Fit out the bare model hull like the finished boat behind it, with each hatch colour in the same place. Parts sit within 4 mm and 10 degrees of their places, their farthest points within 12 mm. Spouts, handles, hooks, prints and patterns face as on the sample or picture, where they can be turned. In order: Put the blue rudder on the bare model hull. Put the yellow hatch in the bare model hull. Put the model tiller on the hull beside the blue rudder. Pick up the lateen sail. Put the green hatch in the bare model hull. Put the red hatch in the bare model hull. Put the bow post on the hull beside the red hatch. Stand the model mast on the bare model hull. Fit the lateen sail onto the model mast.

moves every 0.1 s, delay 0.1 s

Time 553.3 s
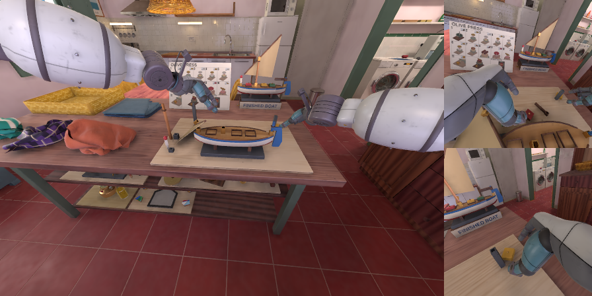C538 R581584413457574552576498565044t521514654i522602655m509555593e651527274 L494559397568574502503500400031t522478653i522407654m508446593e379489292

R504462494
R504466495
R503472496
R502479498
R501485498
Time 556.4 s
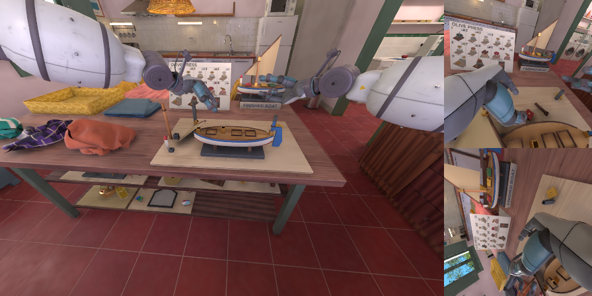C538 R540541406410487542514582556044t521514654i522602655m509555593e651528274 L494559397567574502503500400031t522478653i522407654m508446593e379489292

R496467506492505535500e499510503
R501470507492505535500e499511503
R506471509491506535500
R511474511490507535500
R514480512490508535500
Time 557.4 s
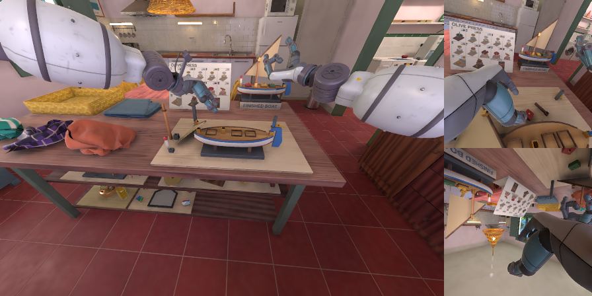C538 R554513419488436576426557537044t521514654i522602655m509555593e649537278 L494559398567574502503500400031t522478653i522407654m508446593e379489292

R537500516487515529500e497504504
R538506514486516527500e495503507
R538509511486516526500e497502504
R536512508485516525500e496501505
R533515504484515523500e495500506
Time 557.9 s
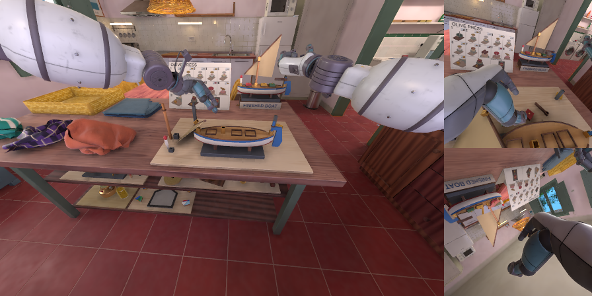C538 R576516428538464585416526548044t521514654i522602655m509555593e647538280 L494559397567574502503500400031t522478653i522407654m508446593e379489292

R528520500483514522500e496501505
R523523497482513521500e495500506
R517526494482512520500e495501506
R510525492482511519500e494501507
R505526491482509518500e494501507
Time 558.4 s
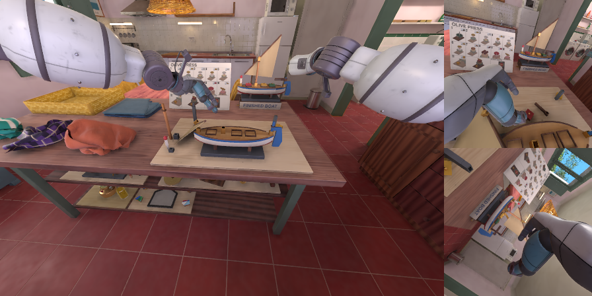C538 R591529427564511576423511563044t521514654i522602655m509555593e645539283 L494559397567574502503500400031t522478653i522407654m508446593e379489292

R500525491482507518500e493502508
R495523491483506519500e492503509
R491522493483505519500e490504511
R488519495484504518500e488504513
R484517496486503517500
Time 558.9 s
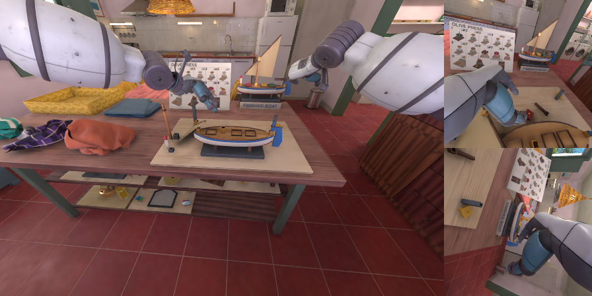C538 R590545421559559555428508569044t521514654i522602655m509555593e640541288 L494559397567574502503500400031t522478653i522407654m508446593e379489292

R481516497487503517500
R481514498488502517500
R481511499490502516500
R482509500491502515500
R482508500491501514500
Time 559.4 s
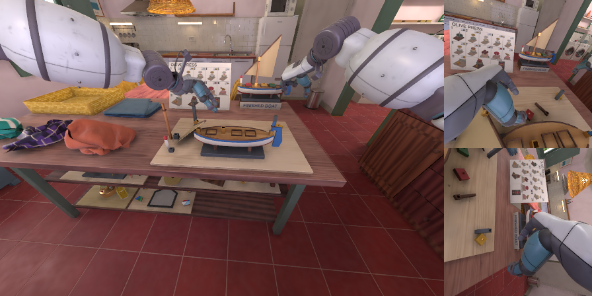C538 R580553419542582538429503571044t521514654i522602655m509555593e635543292 L494559397567574502503500400031t522478653i522407654m508446593e379489292

R485507501492501512500e489509509
R487505501494501510500
R489504500495500508500
R492502500497500506500
R494501500498500504500
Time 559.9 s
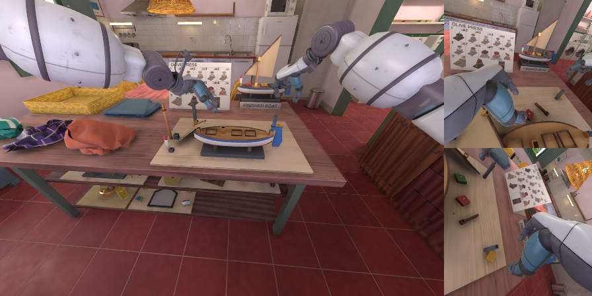C538 R571557419523594525430498571044t521514654i522602655m509555593e630547297 L494559397567574502503500400031t522478653i522407654m508446593e379489292

R497501500
hold
R500500500
hold
hold
R500504500
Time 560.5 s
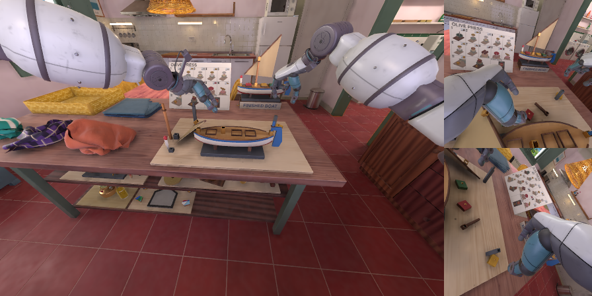C538 R570557419521595524430497572044t521514654i522602655m509555593e629547297 L494559397567574502503500400031t522478653i522407654m508446593e379489292

R501510501
R502519502
R503527503500501501500
R504536504
R504540504
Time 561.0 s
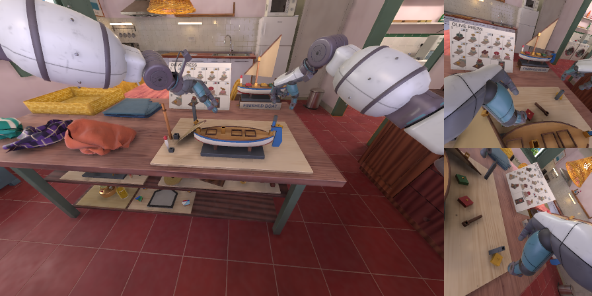C538 R571566419520595524431497572044t521514654i522602655m509555593e630551297 L494559397567574502503500400031t522478653i522407654m508446593e379489292

R503540503e504517493
R503535503e504514493
R503528502e502512495
R502524501501501501500e502511496
R501517501
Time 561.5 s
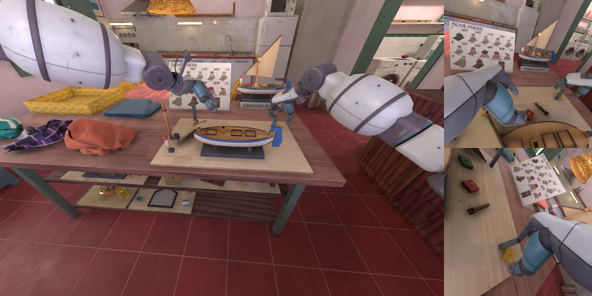C538 R572586421520595524431496573044t521514654i522602655m509555593e632561294 L494559398567574502503500400031t522478653i522407654m508446593e379489292

R500512500500500500500
hold
hold
hold
hold
hold
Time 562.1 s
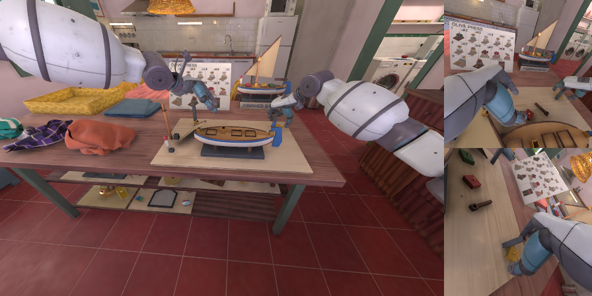C538 R572589421520595524431496573044t521514654i522602655m509555593e632562293 L494559398567574502503500400031t522478653i522407654m508446593e379489292

R501505502t500504500i500497500
R502510503500501500500t500508500i500494500
R503513504t500510500i500491500
R503513504t500511500i500490500
R503511503t500510500i501489500
R502508502t500509500i501494500
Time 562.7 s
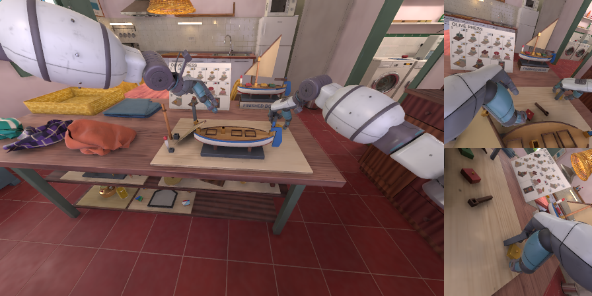C538 R573594423520595524432496573030t521524654i522593655m509555593e631564293 L494559398567574502503500400031t522478653i522407654m508446593e379489292

R501504501t500503500i501494500
Rt500500499i500498500
Rt501507498i501491498m500499499
Rt502514497i502485497m500499496
Rt502519496i502482495
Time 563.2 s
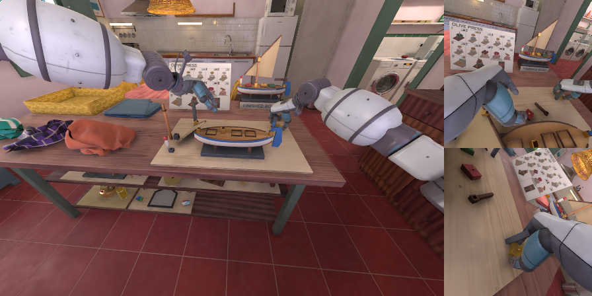C538 R574596423520595524432496573018t521530653i523583654m509554592e631565293 L494559398567574502503500400031t522478653i522407654m508446593e379489292

Rt502521495i502483495m500500496
Rt502518496i502485496m500500496
Rt502515497i502488497m500500496
Rt502513498i502490498m500500496
Rt501511498i501492498m500500496
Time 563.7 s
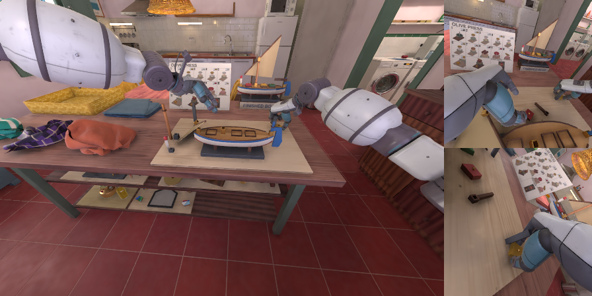C538 R574596423520595524432496573017t521530653i523581654m509554585e631565293 L494559398567574502503500400031t522478653i522407654m508446593e379489293

Rt501509499i500494499m500500496
Rt501507499i500496499m500500496
Rt501504499i500498499m500501498
R501497501m500501501
R503491502t501503500i500498500m500500504
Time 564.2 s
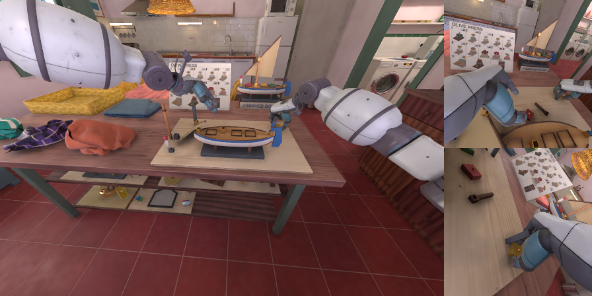C538 R574596423520595524432496573018t521530653i523583655m509554580e631565293 L494559398567574502503500400031t522478653i522407654m508446593e379489293

R504483503t501505499i501495499m500500504
R506476503t501507499i501493499m500500501
R507468503t501505499i501495499
R507463503500501500500t500504499e500480505
R500462499500503500500i500496499
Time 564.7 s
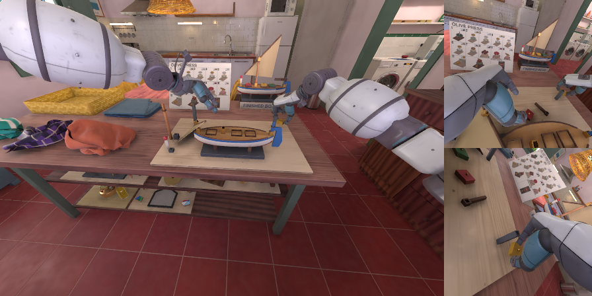C538 R577586425520595524432496573018t521531653i523583655m509555583e630561295 L494559397567574502503500400031t522478653i522407654m508446593e379489292

R490466491500505500500t500503499m500500501
R475475481500508500500
R464486473500511499500t500505499
R458492470500514499500t501508499i501493499m500500499
R458494470500515500500t501511498i502491498m500500497e495494505
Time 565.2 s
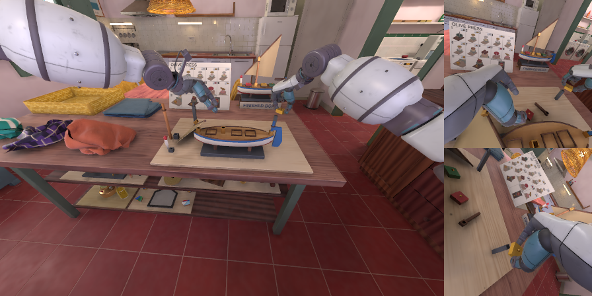C538 R568570417523595522441496581018t521530653i523583654m509555584e631554295 L494559397567574502503500400031t522478653i522407654m508446593e379489292

R458495470499516501500t501512498i502489498
R457496470499517501500m500501497
R456497470499517500500m500501498
R457497470499517500500t501508498i501491498
R457498470499517500500t500506499i500494499m500500499e474495519
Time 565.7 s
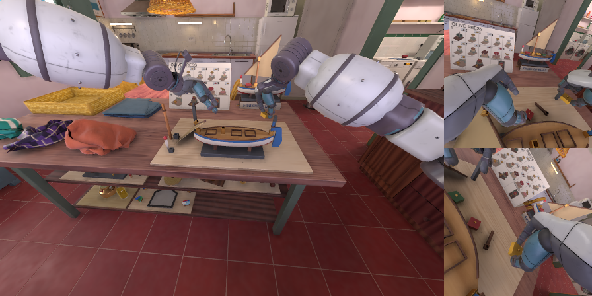C538 R546568401527595514468495594017t521532653i523583655m509556580e625553300 L494559397567574502503500400031t522478653i522407654m508446593e379489292

R458498470499516500500t500504499i500495499e471494520
R459498471499515500500t500503499i500496499m500499502e469495520
R461500472499513499500t500502500i500497499m500499504e468497519
R465502476499511499500m500499505e472493516
R471502480499509500500t500505499i500496499m500500504e479482512
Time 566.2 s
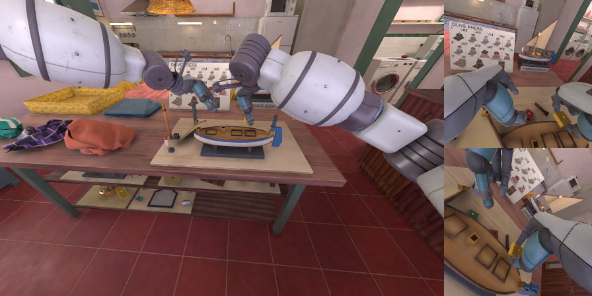C538 R525567384529595506495495600018t521530653i523583655m509555581e611551309 L494559397567574502503500400031t522478653i522407654m508446593e379489292

R477503483499506500500t501508499i501494499m500500501e486476508
R483505487499504500500m500501498e491478505
R491508493i501493499m500500497e497486502
R496509498499501500500t500506499i501494499m500500497e501492500
R500506500t500503499i500496499e500496500
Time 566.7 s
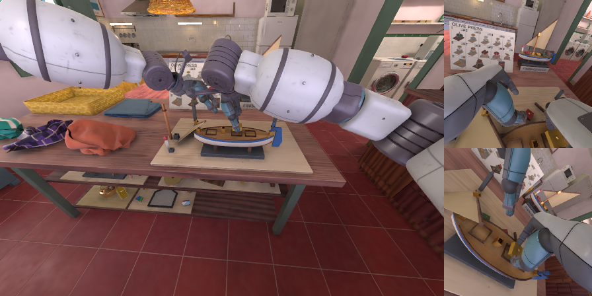C538 R514570376530595502506496600017t521531653i523583655m509555582e604542313 L494559398567574502503500400031t522478653i522407654m508446593e379489292

R500501500m500500501
Rt500502499i500497499m500500503
Rm500500504
Rt500504500
Rt501505499i501495499
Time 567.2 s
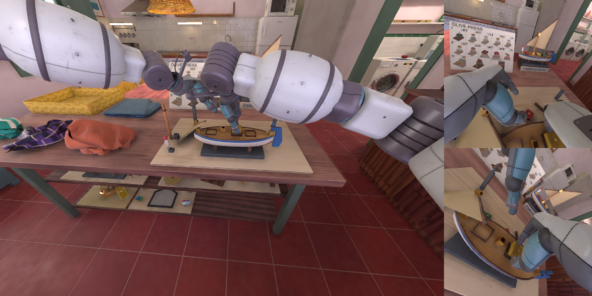C538 R514571375530595502506496600018t521530653i523583655m509555584e604541313 L494559397567574502503500400031t522478653i522407654m508446593e379489292

Rt501507499i501494499m500500499
Rt500506499m500500498
Rm500500497
Rt500505499i500495499
Ri500496499
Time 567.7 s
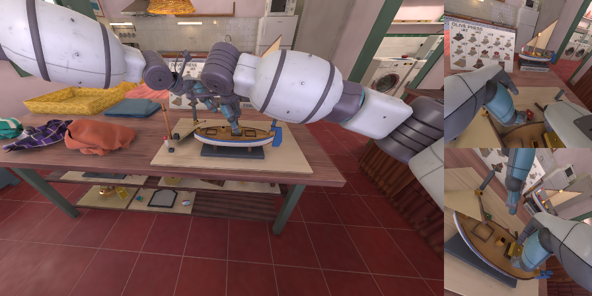C538 R514571375530595502506496600018t521531653i523583655m509555583e604541313 L494559397567574502503500400031t522478653i522407654m508446593e379489292

R500502500500501499500t500504499m500500501e500495500
R500503500501501498500e497490501
R500503500501501497500m500500502e497487501
R500503500t501505499e499488500
R500502500500501499500t501506499i501495499e499488500
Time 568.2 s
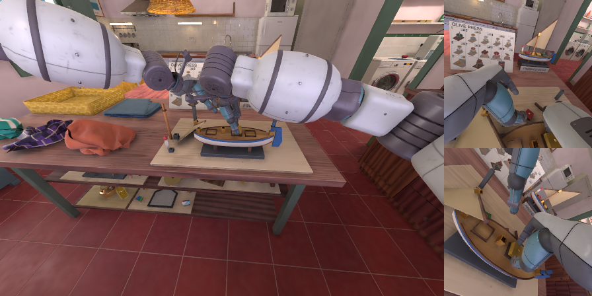C538 R514573376533594502508495600018t521531653i523583655m509555583e604537313 L494559397567574502503500400031t522478653i522407654m508446593e379489292

R501503500m500500499e501489499
R500503500i501494499m500500498e501490499
R500502500e501492499
R500503500e501494499
R500502500e502498499
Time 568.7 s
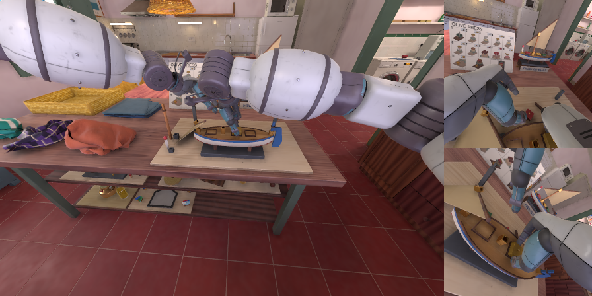C538 R514574376534594502508495600018t521531653i523583655m509555582e604532313 L494559397567574502503500400031t522478653i522407654m508446593e379489292

R500501500
R500501500
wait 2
Rt500505499i500495499
hold
Rm500500501
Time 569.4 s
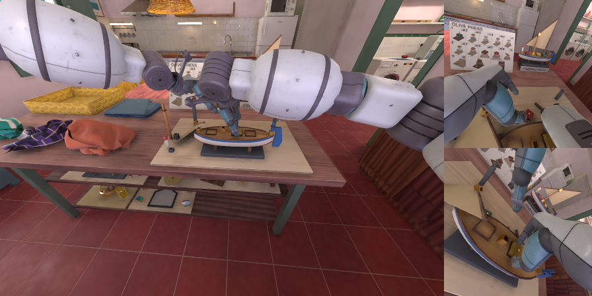C538 R514575376534594502508495600018t521531653i523583655m509555582e604531313 L494559397567574502503500400031t522478653i522407654m508446593e379489292

hold
Rt501504500i501497500
Rt500501500i500499500m500500499
Rt500499500i500500499m500500499
Ri500500499
Rt500499500i500501500
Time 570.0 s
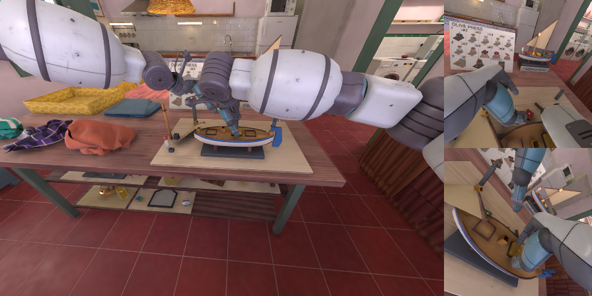C538 R514575376534594501508495600019t520530653i523584654m509555582e604531313 L494559397567574502503500400031t522478653i522407654m508446593e379489292

Rt500499500
Rt500497500i499503500
Rt500494500i499506500m500500503
Rt501495500i499506500m500500507
Rt501497500m499500508
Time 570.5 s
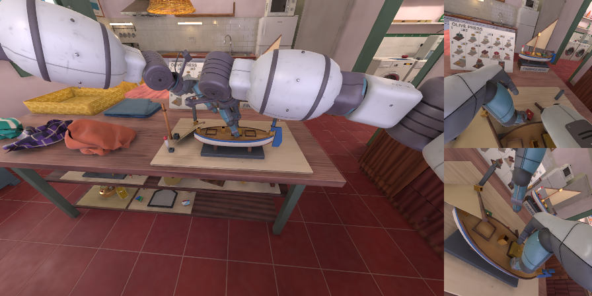C538 R514575376534594502508495600027t520525653i522590655m509554585e604531313 L494559397567574502503500400031t522478653i522407654m508446593e379489292

R500499500i500502500m499500507
R500494500
R500487501500501501500
R502478502501504502500m500500502e501484498
R506473505503507504500e501473496
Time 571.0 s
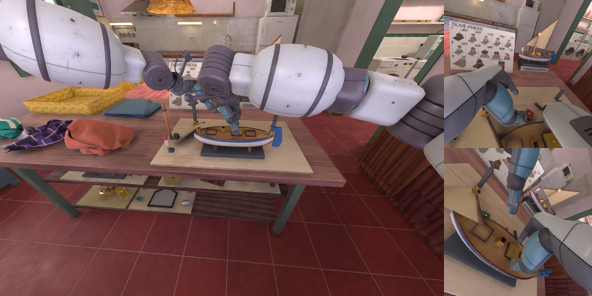C538 R514571376533595501510495599029t521524653i522592655m508554592e604530313 L494559397567574502503500400031t522478653i522407654m508446593e379489292

R514476512504511506500m500500501e506478494
R521484518505515507500e507490495
R525493522505516508500
R525497522505516508500
R523501521506516508500
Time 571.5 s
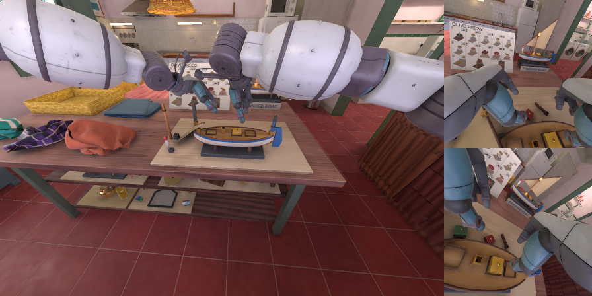C538 R524562385520598502537491593029t521524653i522592655m508554593e608524310 L494559397567574502503500400031t522478653i522407654m508446593e379489292

R522504519506517508500
R521507518506517508500
R520511517506516508500
R517517515506516508500e506513498
R515521512506516508500
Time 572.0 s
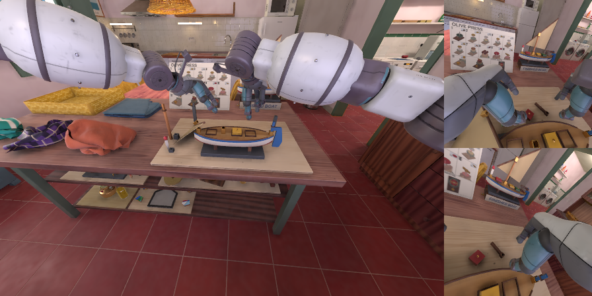C538 R533566395507599508562490578029t521524653i522592655m508554593e610530310 L494559397567574502503500400031t522478653i522407654m508446593e379489292

R512525509506516507500
R509528507506516507500
R506530504505515507500
R504529502505514506500e500519500
R502527501504511505500e500516500
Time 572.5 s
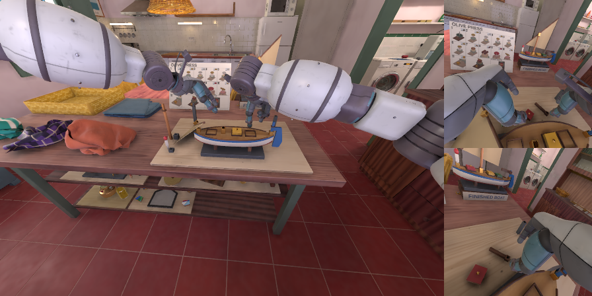C538 R538581399495598518584494553029t521524653i522592655m508554593e612542309 L494559397567574502503500400031t522478653i522407654m508446593e379489292

R501523500503508504500e501515499
R501519500502505503500e501512499
R500512500501503501500
R500507499
hold
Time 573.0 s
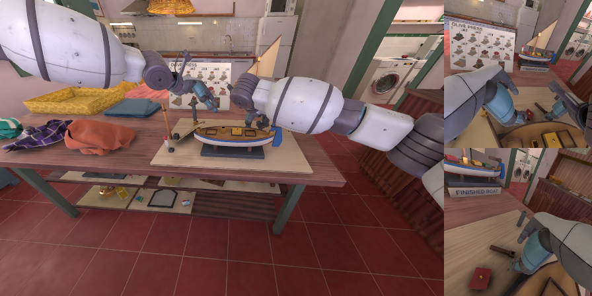C538 R538589399493597522589497545029t521524653i522592655m508554593e612547309 L494559397567574502503500400031t522478653i522407654m508446593e379489292

hold
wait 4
R499505502500501500500t500503500i500497500
R498510503499501500500t500505500i500495500
R498513504499501500500
R498512504t500504500i500495500
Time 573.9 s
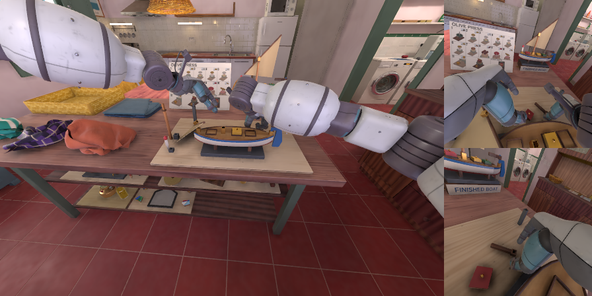C538 R538592400493598521589497545024t521527653i522589655m508554593e611548310 L494559397567574502503500400031t522478653i522407654m508446593e379489292

R499511503500501500500t500503500i501495500
R499508502t500503500i501495500
R500504501t500503500i501495500
Rt500503500i500495500
Rt500504500i500495500
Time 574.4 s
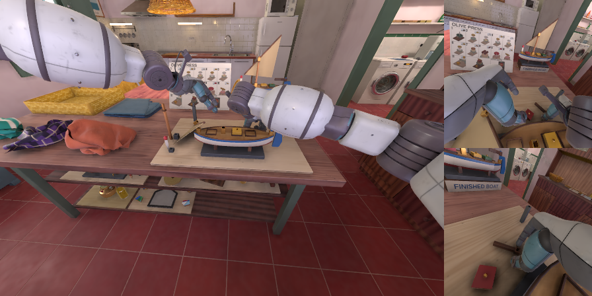C538 R537596401493598521590497544017t521531653i523582655m508554593e609551310 L494559397567574502503500400031t522478653i522407654m508446593e379489293

Rt500504500i500495500
Rt501505500i501495500
Rt501506500i501495500
Rt501506500i501495500
Rt500507500i500495500
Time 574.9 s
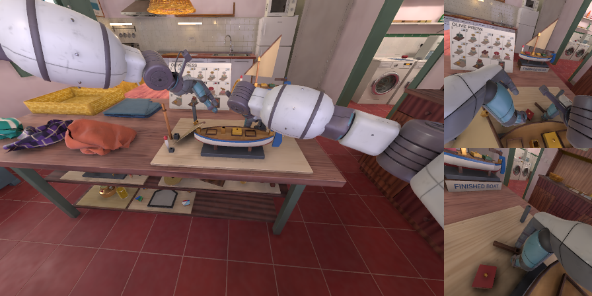C538 R537596401493598520590498544012t521532654i524574655m508554593e609551310 L494559397568574502503500400031t522478653i522407654m508446593e379489293

Rt500508499i500495500
Rt500509499i500495500
Rt501510499i501495500
Rt500504499i500498500
Rt501510497i501494497m500500499
